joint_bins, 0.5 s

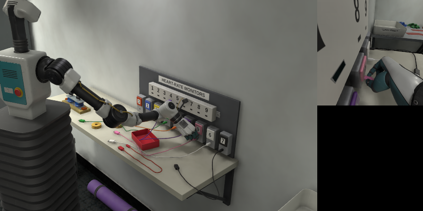R joints 17 42 54 -7 -66 129, 392 -736 917, 43 -31 -85, -59 -81 -1, 0, tips 13 37 123, 16 56 125, 7 45 62, -10 43 56, -22 42 50. Torso joints 445. Base. Camera -1200 -1150 1829, 85 34 -41, 37 -93 1

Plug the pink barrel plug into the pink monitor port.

117 135 140 141 128 114 1 128 128 128 128 128 128 128 128 128 128 128 128 128 128 128 128 128 128 128
